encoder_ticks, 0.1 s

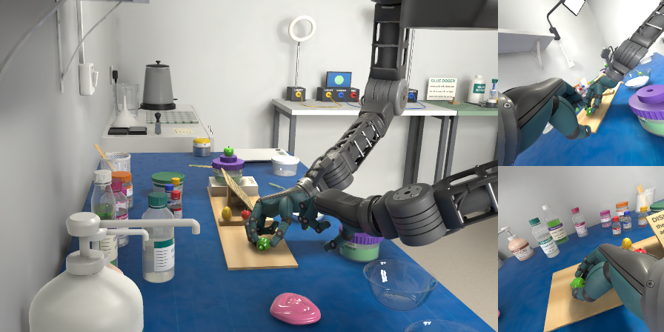R joints -8 10 -48 83 -61 -29 138, 394 57 27, 35 69 -63, 89 -45 0, 21, tips 15 27 125, 24 63 126, 7 64 126, -10 40 66. L joints -29 38 -14 102 122 -35 -101, 315 170 83, 23 -52 -82, -54 63 -55, 38, tips 15 -20 124, 24 -73 125, 6 -73 125, -10 -40 66. Torso joints 493. Base. Camera 584 1011 433, -15 -96 -25, -99 15 3
1957,2157,1501,2996,1351,1714,3620,21,15,27,125,24,63,126,7,64,126,-10,40,66,1715,2478,1888,3210,3431,1652,894,38,15,-20,124,24,-73,125,6,-73,125,-10,-40,66,493,0,0,2048

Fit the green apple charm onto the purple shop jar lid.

1957,2157,1501,2996,1351,1714,3620,6,16,33,123,24,61,125,7,62,125,-10,40,66,1715,2478,1888,3210,3431,1652,894,38,15,-20,124,24,-73,125,6,-74,125,-10,-41,65,493,0,0,2048
